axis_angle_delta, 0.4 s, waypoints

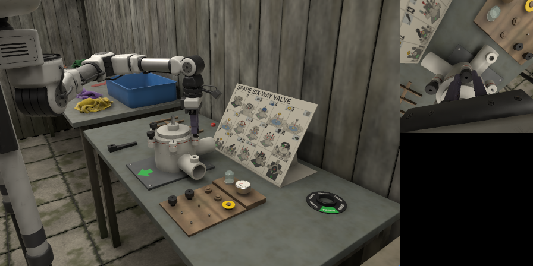R 688 -99 929, 0 0 -100, -74 -67 0, 26. Base. Camera 50 -892 1310, 60 72 -37, 76 -65 -3

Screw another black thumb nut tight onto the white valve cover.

position: 0.0 0.0 0.1; rotation: 0.00 0.00 1.00 47.1; gripper: 4.1
base: 0.0 0.0 0.0
